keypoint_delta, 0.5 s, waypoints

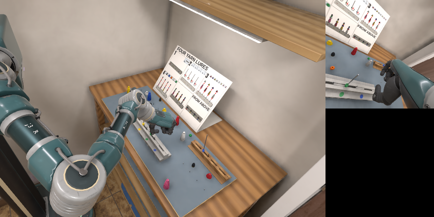R 60 617 556, 12 99 -1, 96 -11 27, 17, tips 17 25 107, 17 69 108, 6 44 74, -10 40 65, -22 39 58. Camera 750, 6 66 75, 100 -10 0

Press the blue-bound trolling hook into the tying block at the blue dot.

R601480462503500492510498498t500500500i500500500m500500500r500500500l500500500
